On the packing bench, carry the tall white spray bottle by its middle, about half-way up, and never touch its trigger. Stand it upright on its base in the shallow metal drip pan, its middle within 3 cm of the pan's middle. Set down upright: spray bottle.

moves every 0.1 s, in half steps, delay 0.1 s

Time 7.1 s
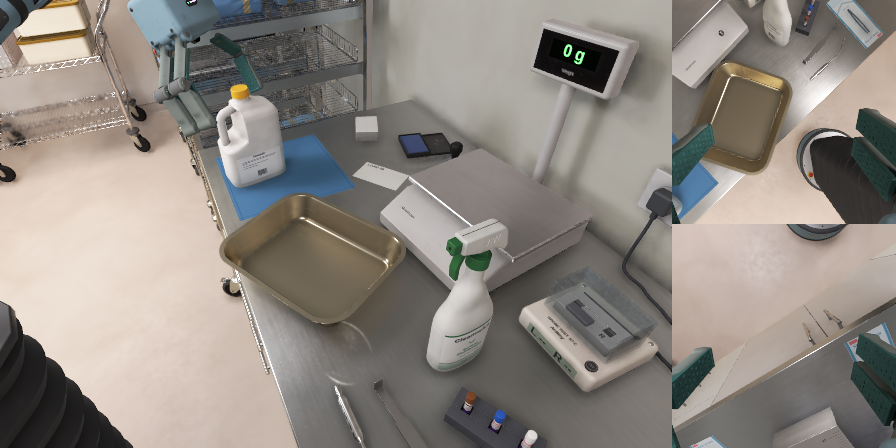C543 R487605213500600500519500598120e431567223 L464560371539590480467494406120e392525410

hold
L509510492500500494500
L526524483498502487500
L548544470497502479500
L563558462497502473500
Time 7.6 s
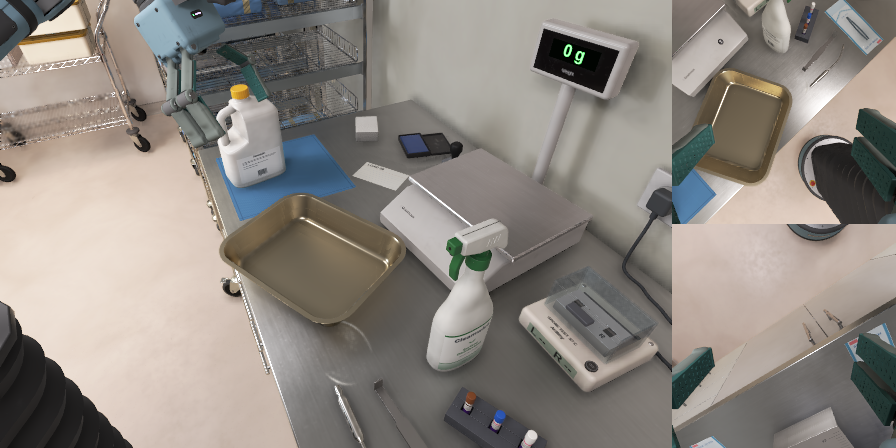C543 R487605213500600500519500598120e431567224 L471567367548585479465496406120e395533411

L571566453495502466500
L573568450493504462500e526574501
L568564453490504460500e514546499
L557558460489506458500e510570495
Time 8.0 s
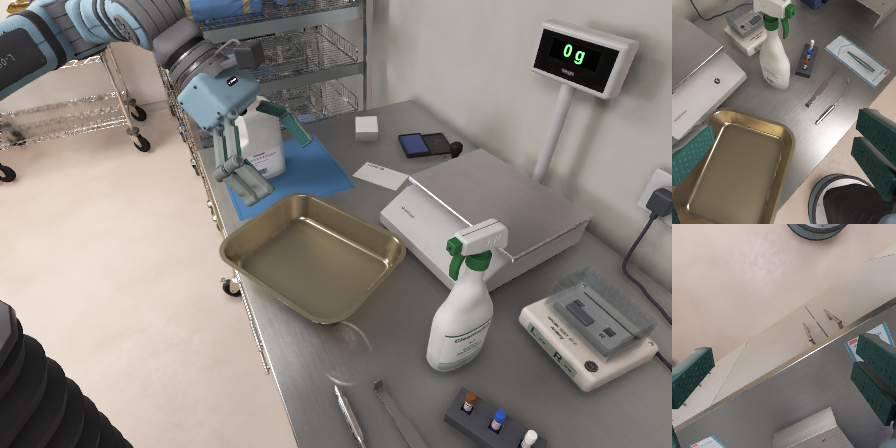C543 R487605213500600500519500598120e431566224 L484580359565571475463500407120e401545412

L549556463488506460500e504624490
L545550467486506461500
L542546473485504460500
L537552476486502461500
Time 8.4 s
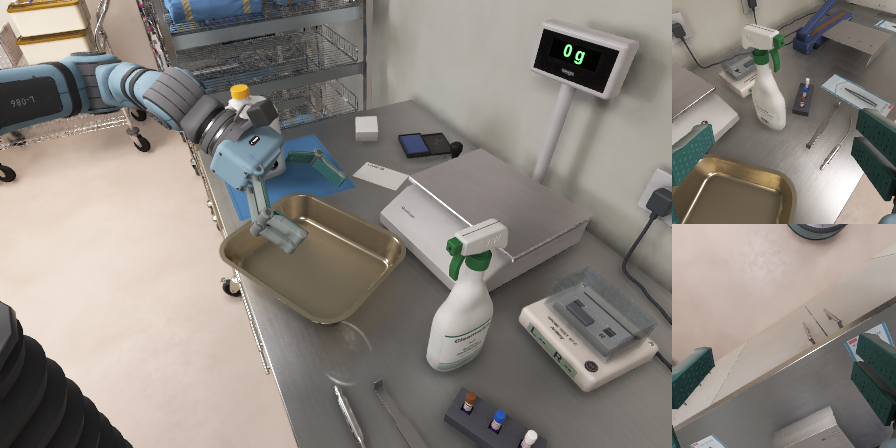C543 R487605213500600500519500598120e431567224 L494591352581548466460502409120e400572408

L534550477486500461500
L531548477486498461500
L531550477486496461500
L530550478488494463500
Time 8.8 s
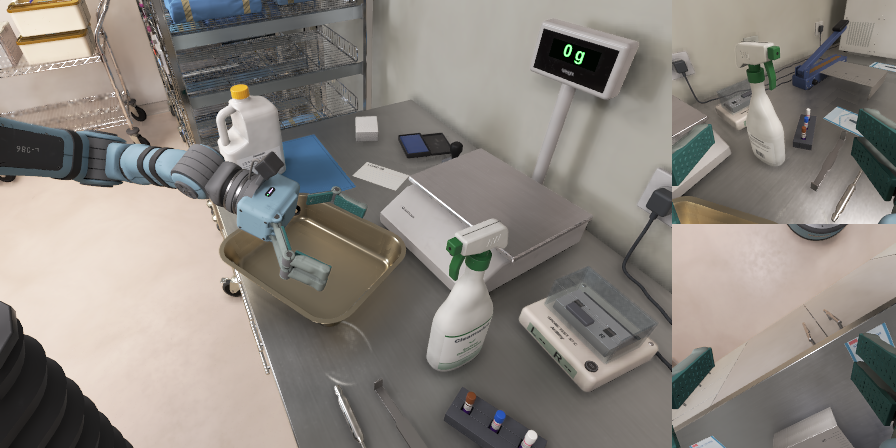C543 R487605213500600500519500598120e431567224 L502602347591517463462504408120e395599392

L530550478489488464500
L528548477489482467500
L527544481490476475500
L522536484493476483500
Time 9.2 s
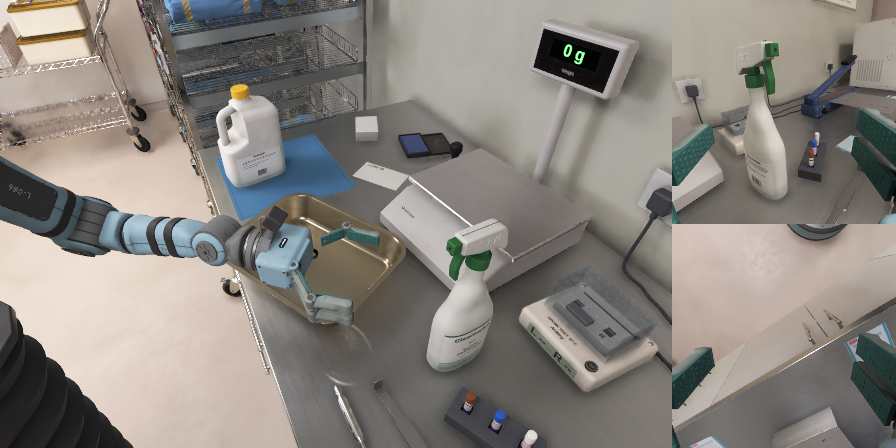C543 R487605213500600500519500598120e431567224 L507610343596496473473505404120e393614370

L519530482495476488500
L519528485494472495500
Re500500500 L522530487494466500500e515514417
L523526486496464507500
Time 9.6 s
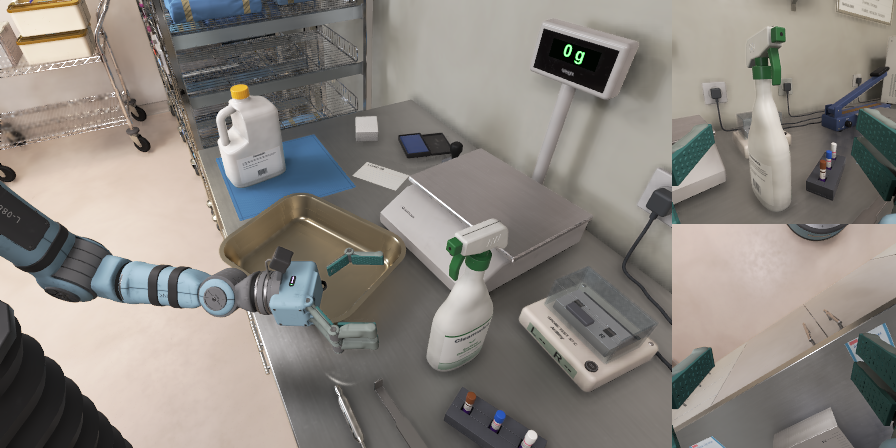C543 R487604213500600500519500598120e431565224 L512614340599488493493502400120e395617353

L527540484497462513500
L532524485495464517500
L532522485496468520500
L528518487496474520500
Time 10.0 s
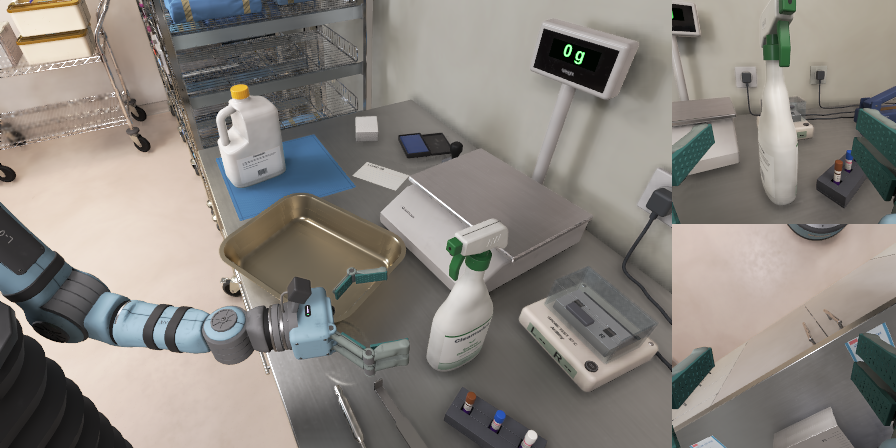C543 R487605213500600500519500598120e431567224 L518621336598499518518500402120e402618337

L522512490495480517500
L512506495496488510500
hold
hold
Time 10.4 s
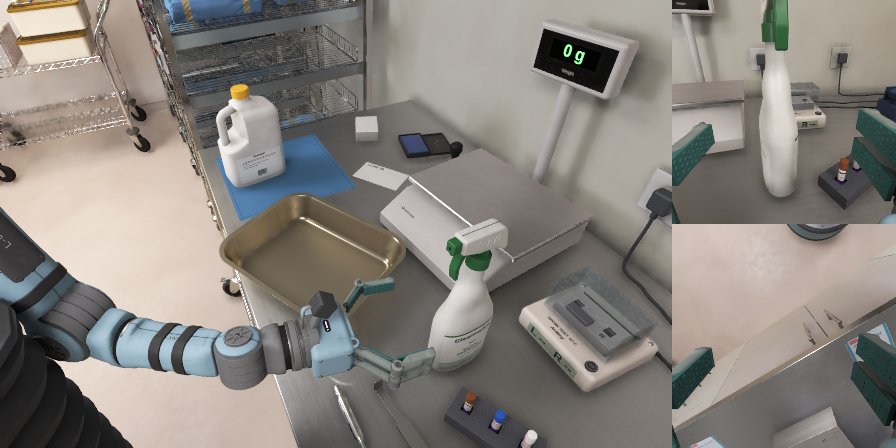C543 R487605213500600500519500598120e431567224 L521622335596507528528500404120e407616331

L512504505499498504495
L525508511498494509490
L536512513497490513500
L545516516494488516494
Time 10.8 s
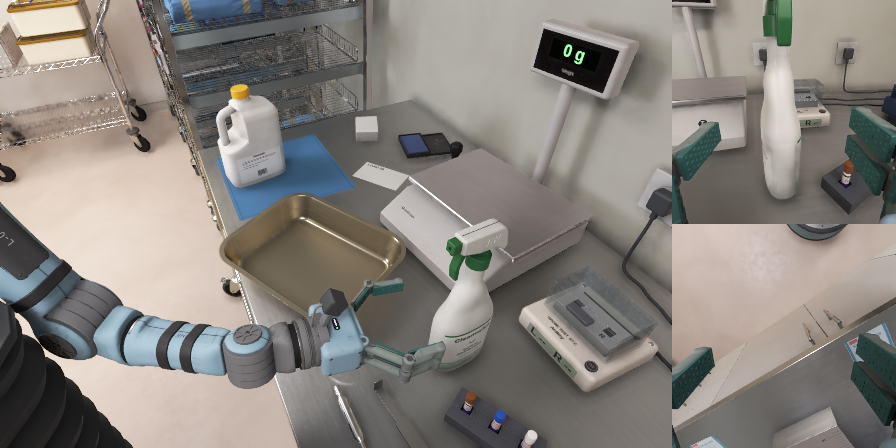C543 R487605213500600500519500598120e431567224 L525624337594512532532500405110e412613331

L555518522491486519500
L560518526493486520495
L560516526
L552512522498498506495
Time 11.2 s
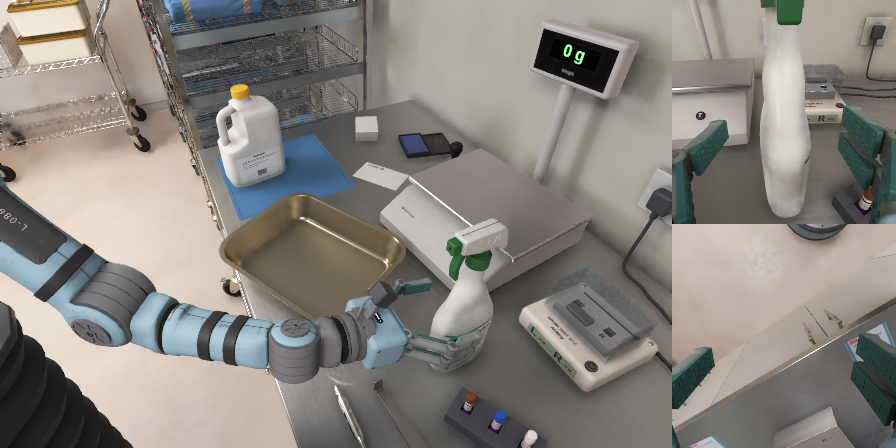C543 R487605213500600500519500598120e431567224 L538628342589523539540501408101e428603331

L539508519
L526506513499500501460
L516504506499500501460
L509502502499500501460
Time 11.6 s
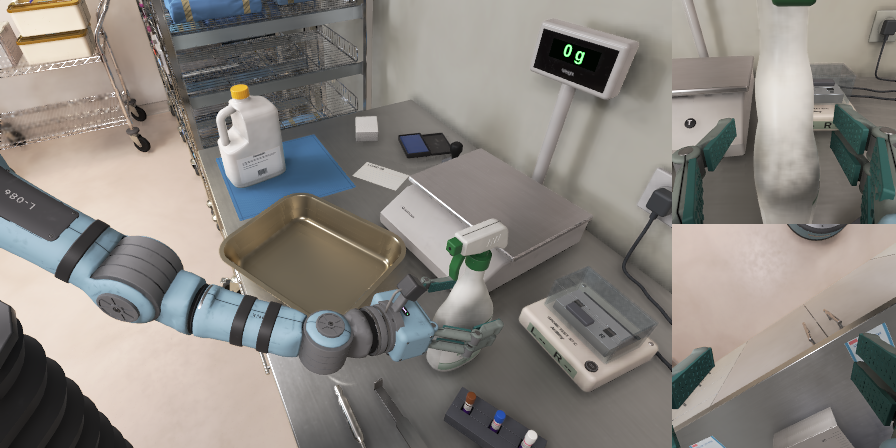C543 R487605213500600500519500598120e431567224 L544629345589524539541500409072e437594331

L504500501499502501461
hold
hold
hold
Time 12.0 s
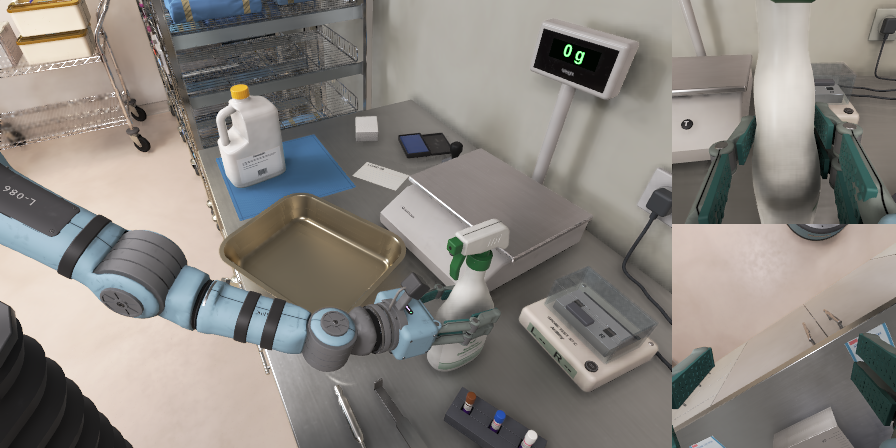C543 R487605213500600500519500598120e431567224 L544629345589525539540500408052e438593332

L499488501
L499474501
L499452501501498499500
L495438503
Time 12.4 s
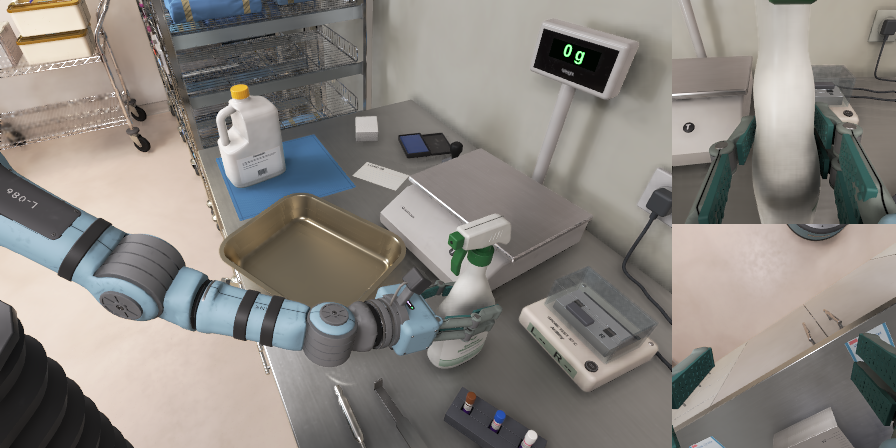C543 R487605213500600500519500598120e431566223 L545625345588525539540500408052e436596332

L485434508
L478436513
L474450517
L477466520
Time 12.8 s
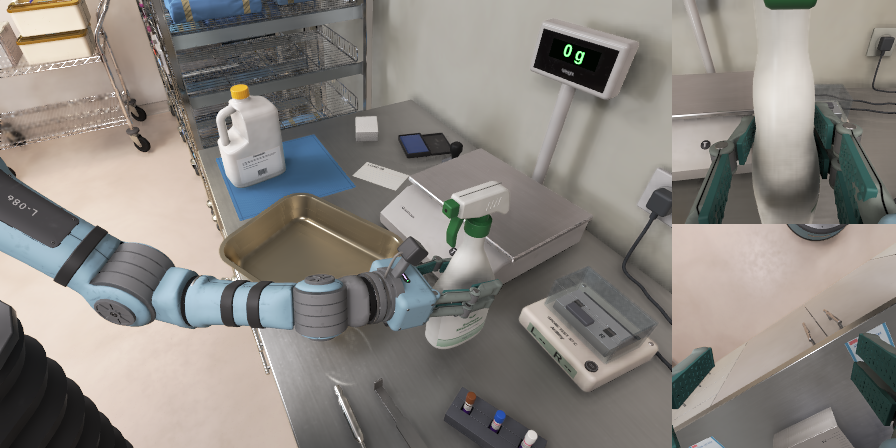C543 R487605213500600500519500598120e431566223 L540613348589526539540500408051e431601335

L485480514
hold
hold
hold
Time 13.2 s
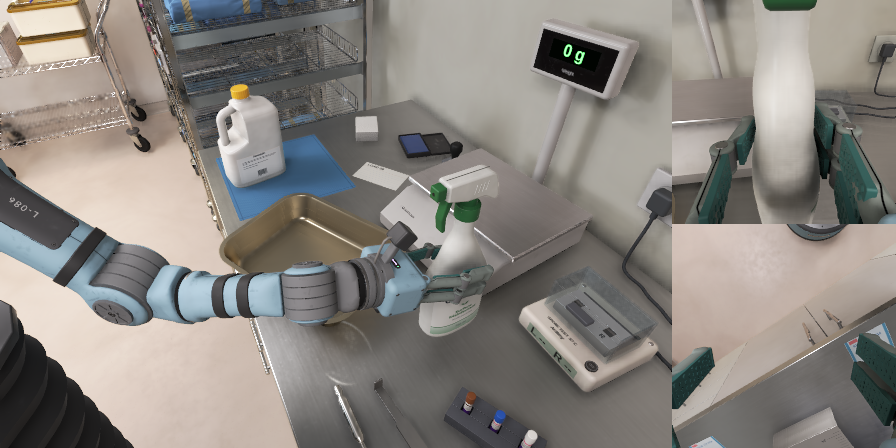C543 R487605213500600500519500598120e431567224 L540611349589525539541500409051e429603336

L482488511499500499500
L463482526
L446482543
L431486557
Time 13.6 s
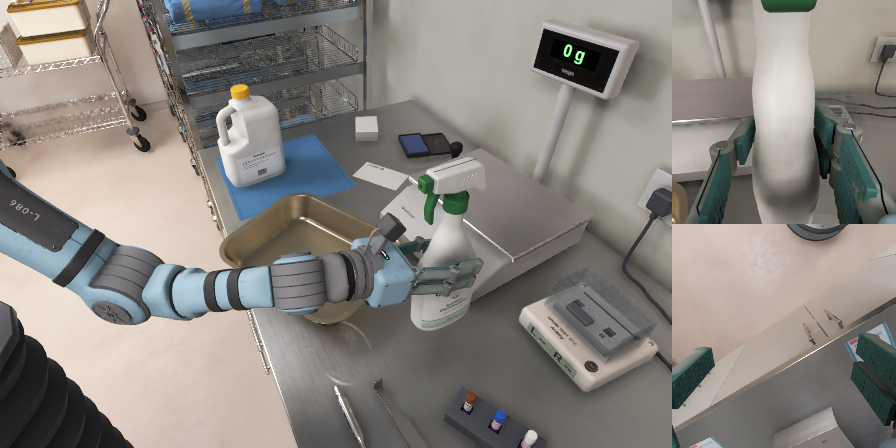C543 R487605213500600500519500598120e431566223 L534609354589525539540499408051e424607341

L420490566
L421494569
L418496572
L418498569
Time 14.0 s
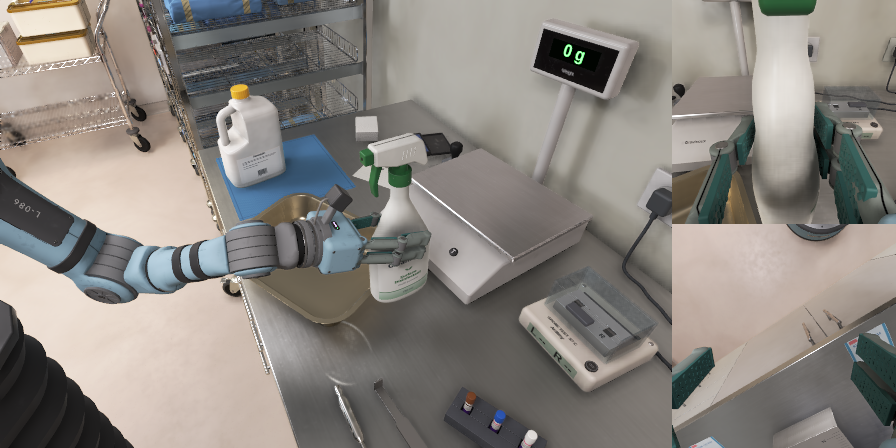C543 R487605213500600500519500598120e431566223 L517609368589525538539499408051e409613357

L418498569
L417498570501496501500
L417496570
L419500567
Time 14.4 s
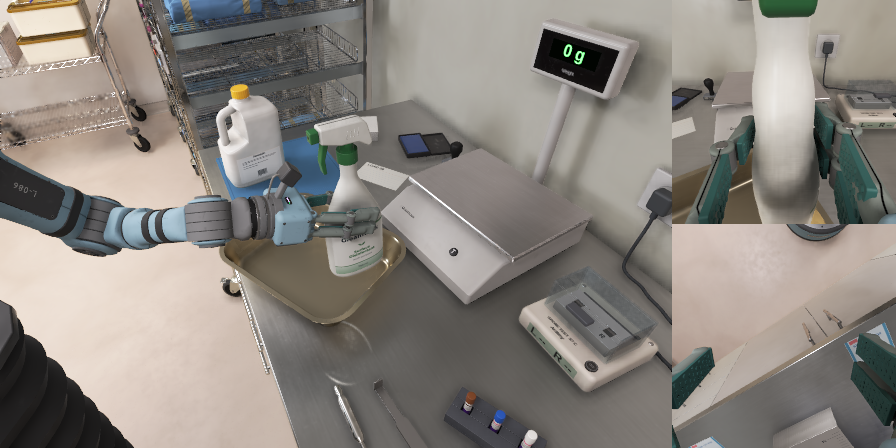C543 R487605213500600500519500598120e431566223 L497609384589526538540499408051e394608381

L423512563
L431528557
L451544540501498501500
L469554523
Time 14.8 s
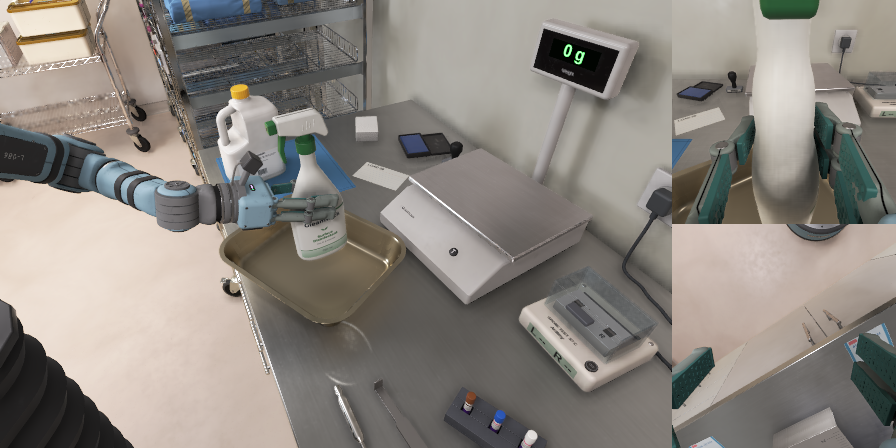C543 R487605213500600500519500598120e431566223 L485616394589525539540499408051e381593398

L485556511
L492552503
L494540500
L496526499
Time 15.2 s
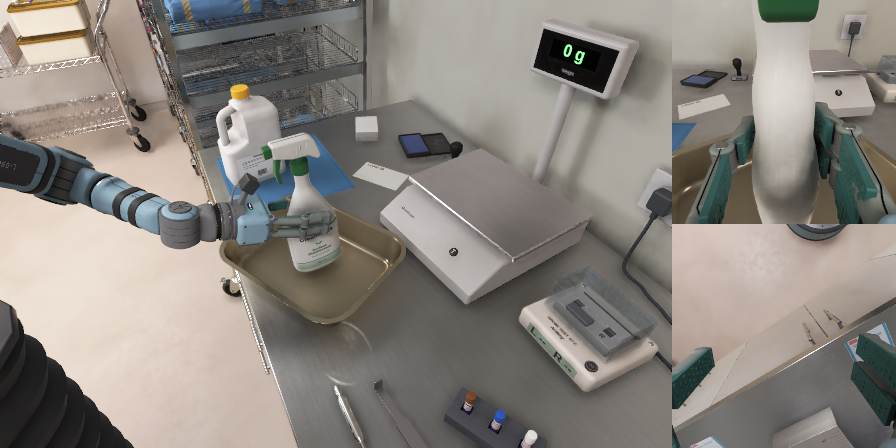C543 R487605213500600500519500598120e431567224 L484626395588525540541500409051e377600393

L496518499
L496514499
L496512499
hold
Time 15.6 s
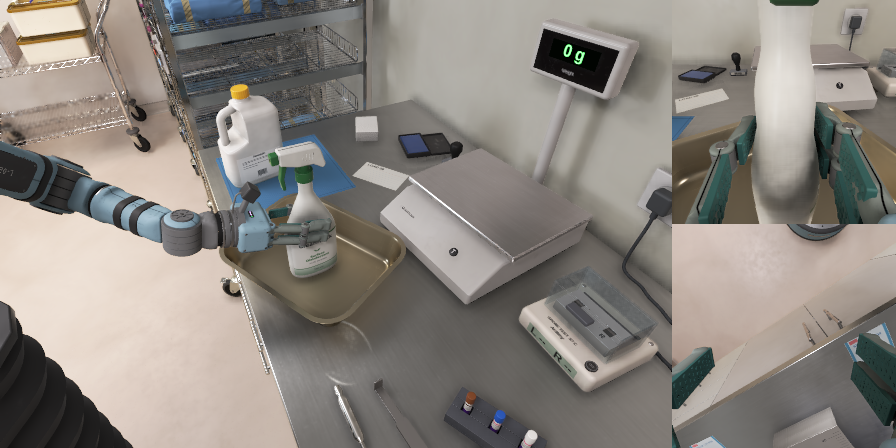C543 R486605213500600500519500598120e431567224 L484628395589525539541499409051e377602391

hold
hold
L501500501500500500500
hold
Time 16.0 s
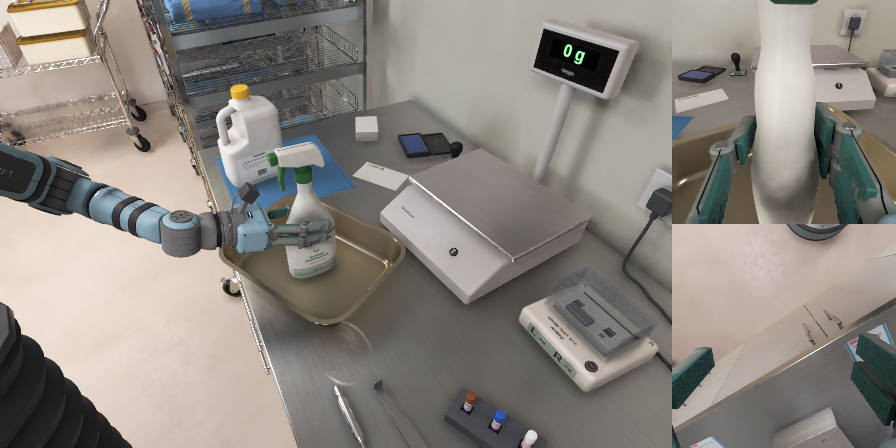C543 R487605213500600500519500598120e431567224 L483628395589525539541499409051e377602391

hold
hold
hold
L499498499
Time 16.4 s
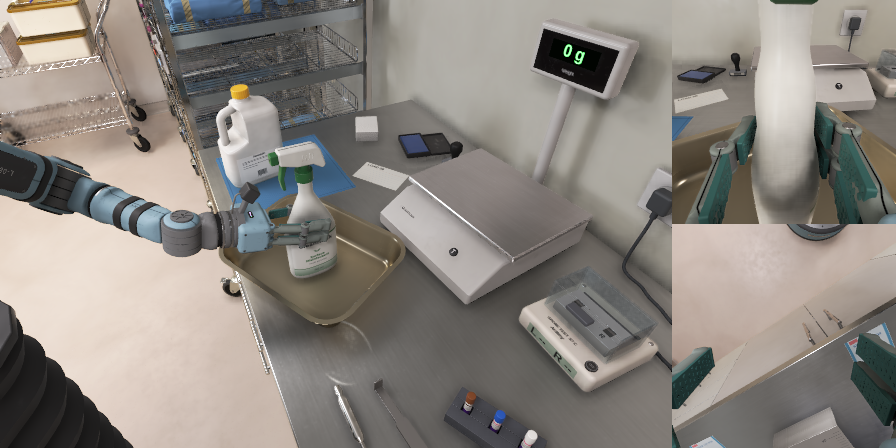C543 R487605213500600500519500598120e431567224 L484628395589525539541499409051e377602391

hold
hold
hold
hold
hold
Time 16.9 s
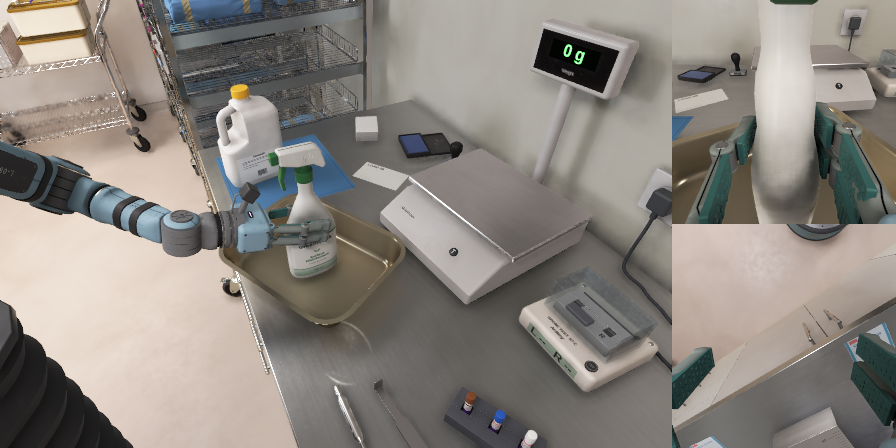C543 R487605213500600500519500598120e431567224 L484628395589525539541499409051e377602391

hold
hold
L499498499500500500536
hold
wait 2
